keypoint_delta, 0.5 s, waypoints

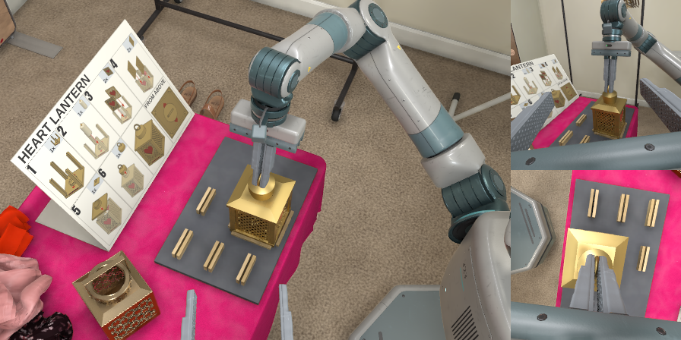R 17 958 623, -7 98 -17, -92 0 39, 5. L -22 835 329, -2 7 100, 99 -10 2, 128. Base. Camera 1150, 1 83 56, 100 -1 0

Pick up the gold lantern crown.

R507513516486494478494494474 L500500500499500501499500500 B500500500
